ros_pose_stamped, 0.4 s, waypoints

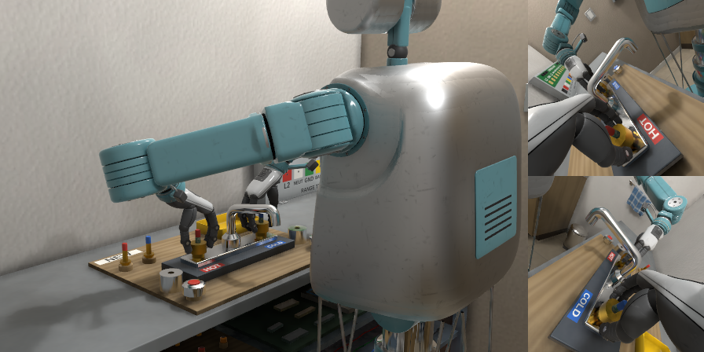R 441 -63 73, 0 -1 -100, 16 99 -1, 41, tips 15 19 124, 24 74 126, 6 75 126. L 444 142 74, 0 0 -100, 1 100 0, 40, tips 15 -19 124, 24 -74 125, 7 -75 125. Base. Camera -545 1053 546, 64 -73 -23, -75 -66 0
right_pose: {position: {x: 0.4406, y: -0.0633, z: 0.0730}, orientation: {x: 0.080, y: 0.997, z: -0.006, w: 0.001}}
right_gripper: {position: 0.0406}
right_thumb: {thumb_x: 0.0148, thumb_y: 0.0190, thumb_z: 0.1244}
right_index: {index_x: 0.0243, index_y: 0.0743, index_z: 0.1255}
right_middle: {middle_x: 0.0060, middle_y: 0.0748, middle_z: 0.1256}
left_pose: {position: {x: 0.4445, y: 0.1420, z: 0.0742}, orientation: {x: -0.007, y: -1.000, z: 0.000, w: 0.001}}
left_gripper: {position: 0.0404}
left_thumb: {thumb_x: 0.0146, thumb_y: -0.0191, thumb_z: 0.1243}
left_index: {index_x: 0.0237, index_y: -0.0743, index_z: 0.1251}
left_middle: {middle_x: 0.0066, middle_y: -0.0746, middle_z: 0.1252}
base: {forward: 0.0000, left: 0.0000, turn_left: 0.000}

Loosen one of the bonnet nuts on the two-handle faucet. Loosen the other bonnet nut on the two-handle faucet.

right_pose: {position: {x: 0.4388, y: -0.0622, z: 0.0731}, orientation: {x: 0.380, y: 0.925, z: -0.004, w: -0.004}}
right_thumb: {thumb_x: 0.0149, thumb_y: 0.0191, thumb_z: 0.1244}
right_index: {index_x: 0.0243, index_y: 0.0742, index_z: 0.1255}
right_middle: {middle_x: 0.0060, middle_y: 0.0749, middle_z: 0.1255}
left_pose: {position: {x: 0.4444, y: 0.1411, z: 0.0740}, orientation: {x: -0.319, y: -0.948, z: -0.001, w: -0.001}}
left_gripper: {position: 0.0401}
left_thumb: {thumb_x: 0.0145, thumb_y: -0.0189, thumb_z: 0.1243}
left_index: {index_x: 0.0237, index_y: -0.0749, index_z: 0.1252}
left_middle: {middle_x: 0.0067, middle_y: -0.0748, middle_z: 0.1251}
base: {forward: 0.0000, left: -0.0002, turn_left: 0.000}
